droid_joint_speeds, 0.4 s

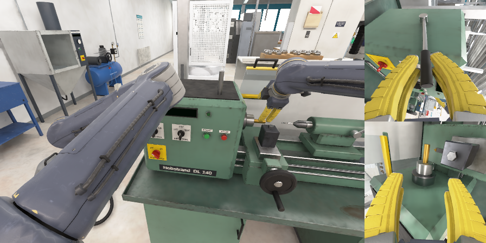R joints 113 20 -112 79 97 -62 -18, 823 -78 426, 66 13 -74, -73 -14 -67, 80. L joints 106 -6 114 122 90 142 95, 611 473 373, 94 -19 -28, 30 7 95, 20. Camera 105 30 719, 82 30 -49, 34 -94 0

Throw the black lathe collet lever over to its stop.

[0.00, 0.00, 0.00, 0.00, 0.00, 0.00, 0.00, 0.28, 0.01, -0.02, -0.04, -0.01, -0.01, -0.03, 0.06, 0.45]
